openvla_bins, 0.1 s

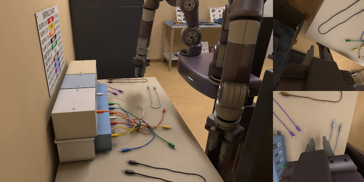R 19 -102 1363, -10 78 62, 92 -17 36, 30. L 260 187 684, 6 80 59, -55 -47 69, 32. Base. Camera 1415, 1 -90 -43

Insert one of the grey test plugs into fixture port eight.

140 129 143 132 142 136 81 128 128 128 128 128 128 86 128 128 128
